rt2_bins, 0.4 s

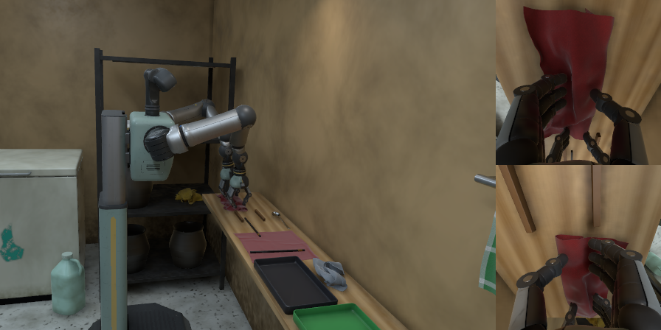R 472 -12 35, 5 4 -100, -100 2 -5, 32, tips 0 -25 145, 23 24 146, 0 24 146, -23 23 146. L 468 121 38, 16 -4 -99, 99 -2 16, 36, tips 0 27 145, 23 -26 147, 0 -26 147, -23 -26 147. Base. Camera -90 -1903 691, 29 93 -23, 96 -29 6

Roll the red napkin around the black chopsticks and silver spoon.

0 128 128 118 128 128 128 190 128 128 128 128 128 128 128 128 128 128 128 128 128 128 118 128 128 128 183 128 128 128 128 128 128 128 128 128 128 128 128 128 128 128
